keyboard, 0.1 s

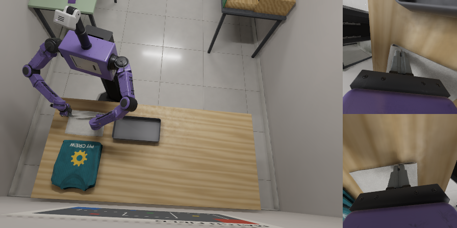R -675 1651 626, 0 100 0, 4 0 100, 4. L -405 1647 607, 2 84 54, -3 54 -84, 4. Base. Camera 2479, 9 92 37, 100 -10 0

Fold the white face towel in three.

R> z40 L> z24
